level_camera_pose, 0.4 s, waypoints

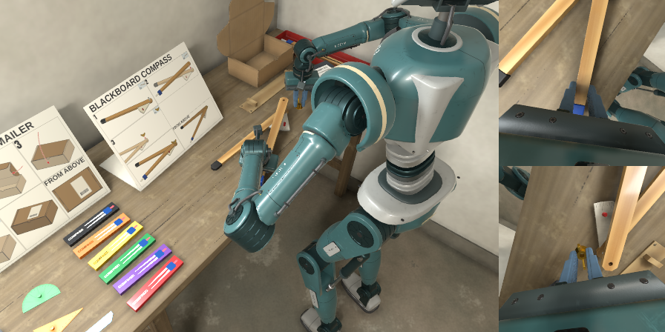R 180 908 1139, 0 100 0, -100 0 -8, 17. L 43 945 857, 13 86 49, 97 0 -26, 22. Base. Camera 976, 0 74 68, 100 0 0
R545727535500600500400500492017 L511736464513586549597500474022 B500500500

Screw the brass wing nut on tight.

R533727547500600500400500492000 L511738464512588546597500474000
